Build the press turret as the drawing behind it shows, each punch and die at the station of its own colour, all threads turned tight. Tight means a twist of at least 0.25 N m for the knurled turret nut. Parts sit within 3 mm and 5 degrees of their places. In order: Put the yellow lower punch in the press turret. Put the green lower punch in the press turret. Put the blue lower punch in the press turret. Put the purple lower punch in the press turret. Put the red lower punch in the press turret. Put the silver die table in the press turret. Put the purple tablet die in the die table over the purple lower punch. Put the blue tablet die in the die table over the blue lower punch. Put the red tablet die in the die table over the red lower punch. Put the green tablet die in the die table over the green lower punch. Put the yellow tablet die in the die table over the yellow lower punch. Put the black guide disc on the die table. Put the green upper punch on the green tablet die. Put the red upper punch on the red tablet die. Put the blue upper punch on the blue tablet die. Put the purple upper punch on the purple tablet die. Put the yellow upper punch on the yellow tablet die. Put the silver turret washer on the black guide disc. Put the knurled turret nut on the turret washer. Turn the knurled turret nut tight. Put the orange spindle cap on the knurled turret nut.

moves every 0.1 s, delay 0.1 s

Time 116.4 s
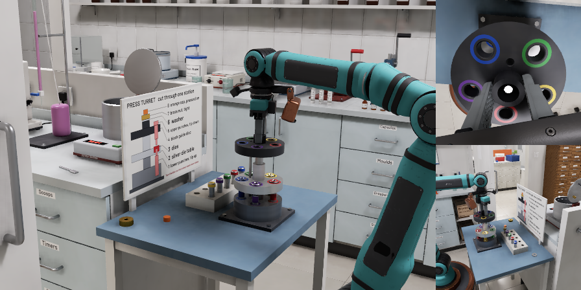C514 R533595639500600500524500597038

R501515499
R501518499
R501516499
R501512499
hold
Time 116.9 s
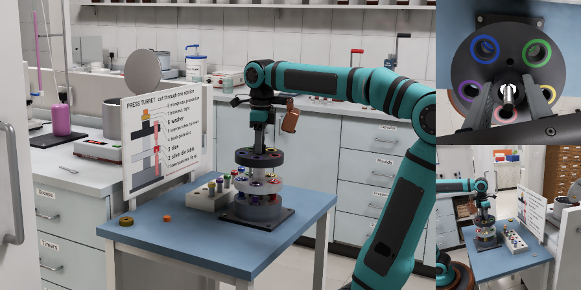C514 R533603639500600500524500597038

hold
hold
R501501500500500500510
R501501500500500500509
hold
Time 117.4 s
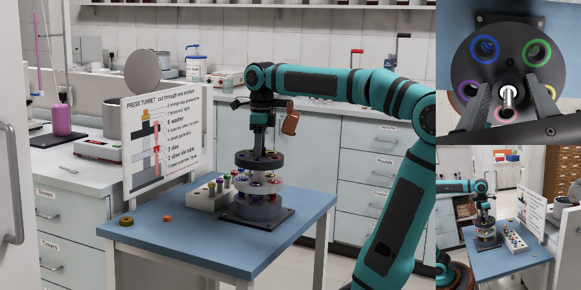C514 R533604639500600500524500597048

hold
R500498499
R500489499
R500478499
R500463500500499500500
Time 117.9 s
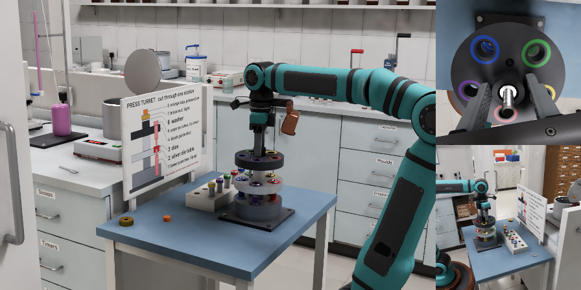C514 R533602639500600500524500597047

R498454503500496500500
R493456512500489500500
R487466522500482500500
R479489535500474500500
R473510544500468500496
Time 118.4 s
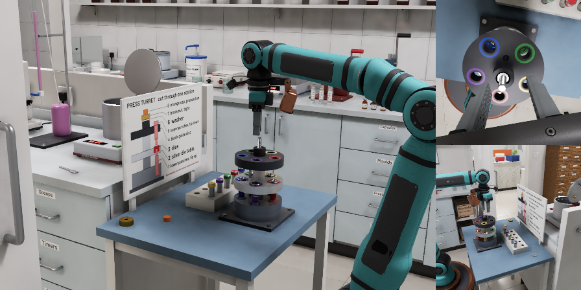C514 R529587645500600500507500600047

R470528549500463500500
R469538549500461500500
R470543548500460500500
R471546546500460500500
R474551542500460500500
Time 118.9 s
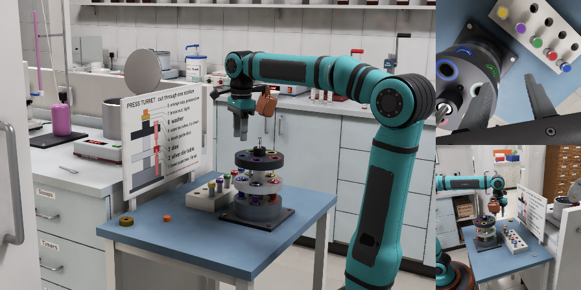C514 R518600663500600499460501592043

R478555536501462500500
R484556526501468501500
R489552517501477501500
R494543509501486501500
R498531504
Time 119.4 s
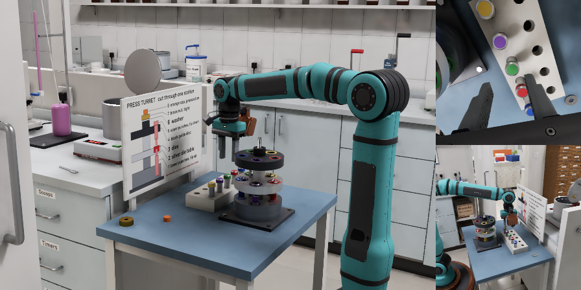C514 R510623676500600500423500564043

R500518501
hold
R500502499500500500500
hold
hold
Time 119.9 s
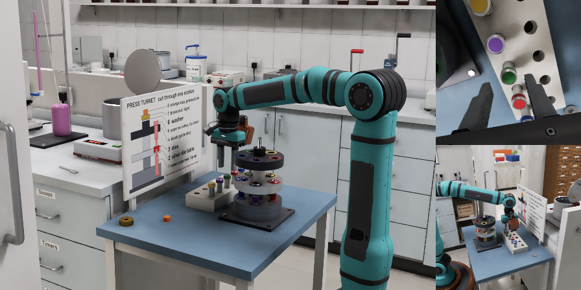C514 R510628676500600500421500562043

hold
R501505500
R500512500
R500517500
R500518500
R501514499
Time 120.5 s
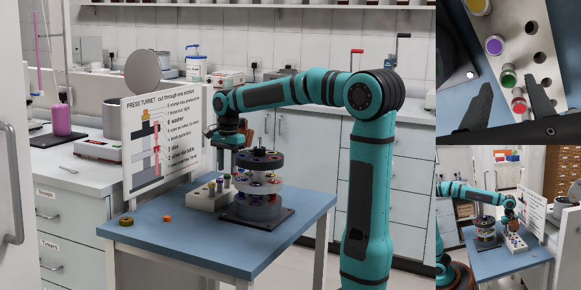C514 R510631677500600500422500562043

R501511499
R501506499
hold
hold
R501499499500500500460
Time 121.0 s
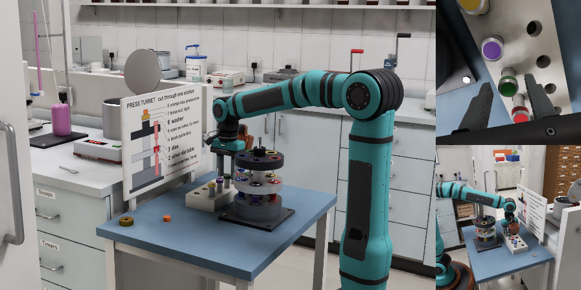C514 R510636677500600500422500562043

R500499499500500500460
R500499499500500500461
hold
R500498500
R501491500
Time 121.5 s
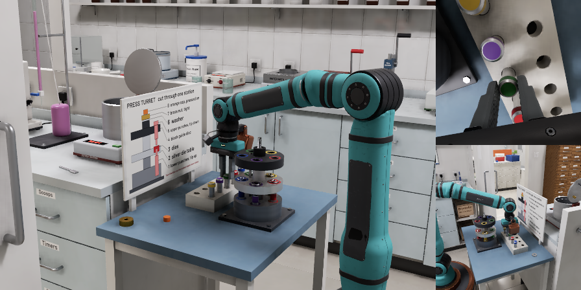C514 R510636677500600500422500562024

R501483499
R501473499
R501468499
R500471499
R500477499
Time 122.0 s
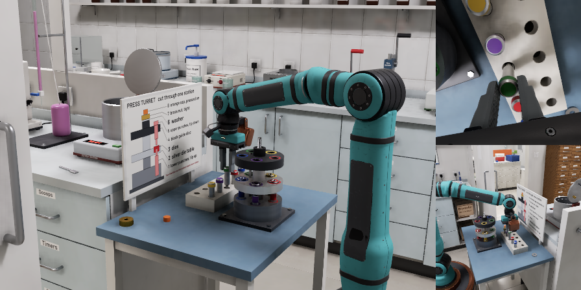C514 R510628677500600500422500562024

R500487499
hold
hold
hold
R502486498500499500500
R503473496500498500500
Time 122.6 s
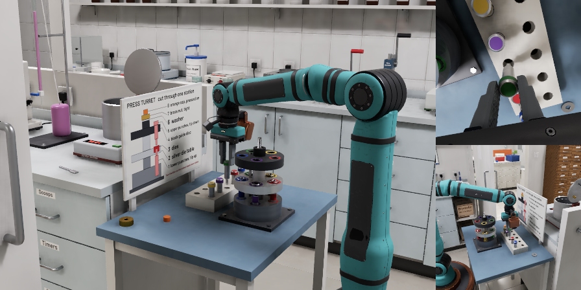C514 R510624677500600500422500562024

R508455490500495500500
R512443483500492500500
R518435476500489500500
R522433470500487500500
R525435466500487500500
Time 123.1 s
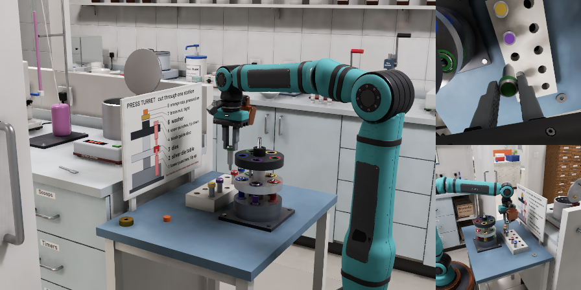C514 R514605671500600500416500554024

R526437463500487500500
R527443463500487500500
R527452463500488500500
R524470467500491500500
R520489473500494500500
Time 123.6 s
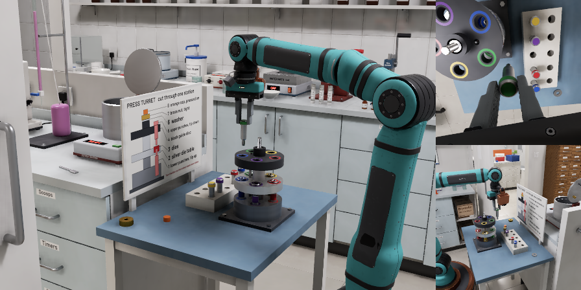C514 R523584658500600500408500540024

R513507482
R507516491
R503520496
R501521499
R501522499
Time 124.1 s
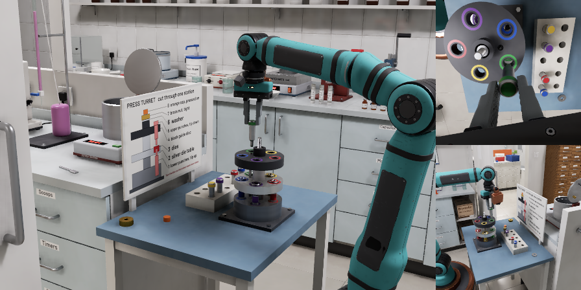C514 R528585651500600500406500535024

R501524499
R501527499
R501528499
R501528499
R501526499
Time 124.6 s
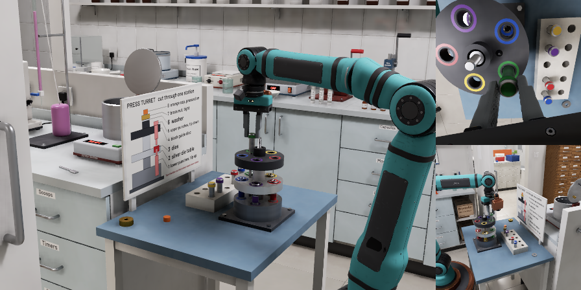C514 R528597651500600500406500535024

R501522499
R501516499
R501509499
hold
hold
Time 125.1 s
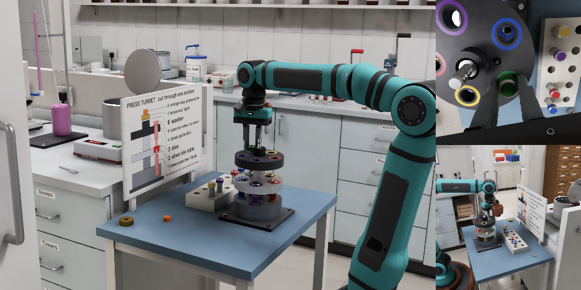C514 R528604651500600500406500535024

hold
R501499499500500500510
hold
hold
R500500500
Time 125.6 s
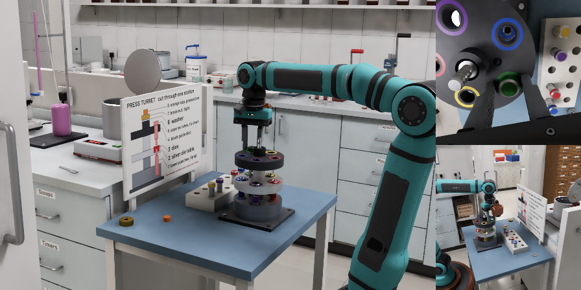C514 R528604651500600500406500535034

R500498500
R500488500
R500477501
R498469507
R495469517
R489485533
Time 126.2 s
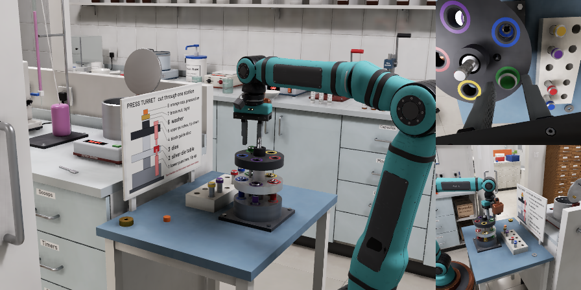C514 R528599652500600500406500535034

R485505546499500500509
R482526555
R482538558500499500500
R483547555
R484552551
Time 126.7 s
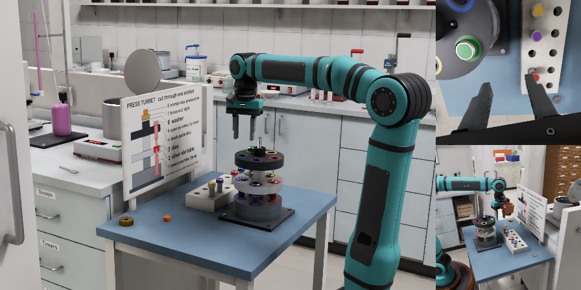C514 R522602669500600499406500534043

R487554541
R490552531
R494543519
R497532510
R499519503
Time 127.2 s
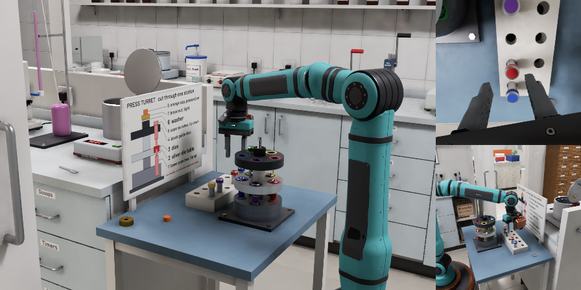C514 R517623686500600499406500534043

hold
hold
hold
hold
R500505500
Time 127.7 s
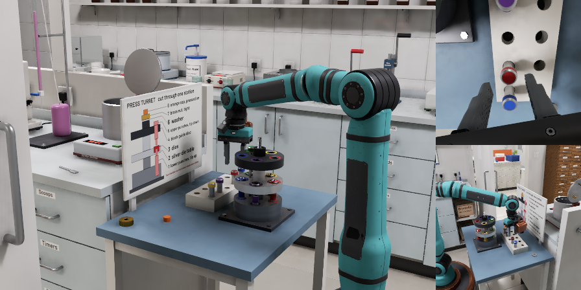C514 R516628687500600500406500534043

R500512500500501500500
R500518500
R500519499
R500515499
R501511499
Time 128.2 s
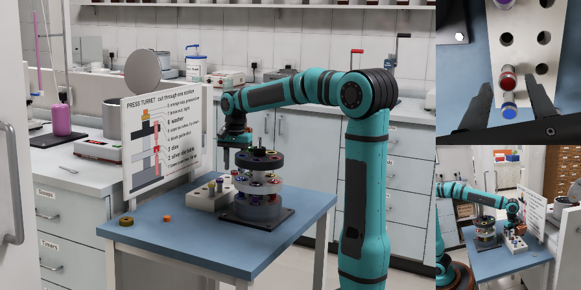C514 R516633687500600500406500535043

R501506499
hold
R500500499
R500499499500500500460
R500499499500500500460
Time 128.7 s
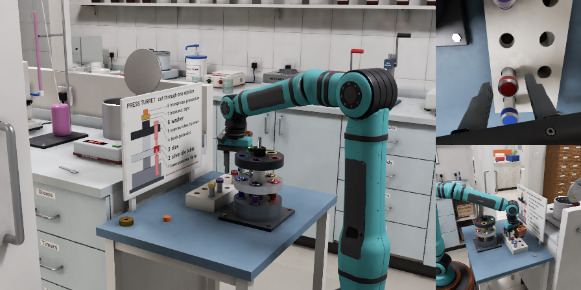C514 R516636687500600500406500535043

R500499499500500500467
hold
R500498499
R500491499
R501483499
R501473499
